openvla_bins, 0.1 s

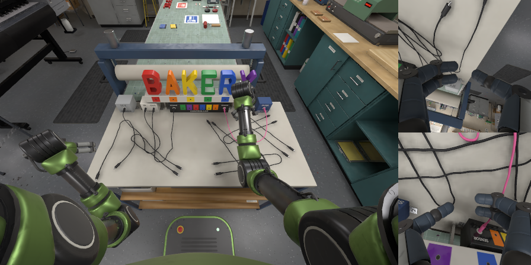R 239 -90 857, -3 52 85, -89 38 -27, 32, tips 0 -25 130, 12 24 130, -12 24 130. L -488 74 662, 12 10 99, -98 19 10, 21, tips 0 20 130, 12 -18 131, -12 -18 131. Base. Head 0 55. Camera 717, 0 -57 -82

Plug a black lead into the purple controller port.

128 128 128 128 128 128 65 128 128 128 128 128 128 128 128 128 128 128 128 128 128 128 42 128 128 128 128 128 128 128 128 128 128 129 128 128 128
